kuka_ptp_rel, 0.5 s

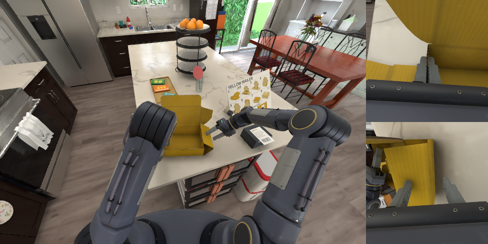R joints 17 44 6 83 23 62 -26, 530 -165 78, -2 71 -70, 3 -70 -71, 60. L joints -45 59 -42 121 11 -44 15, 567 125 57, 89 1 -46, 1 -100 0, 2. Torso joints 582. Base. Head 0 46. Camera 53 -2 683, 70 0 -72, 0 -100 0

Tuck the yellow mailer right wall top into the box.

R: PTP_REL {A1 0.63, A2 0.56, A3 5.33, A4 7.00, A5 5.35, A6 -11.91, A7 -8.77}
L: GRIP(0.5)
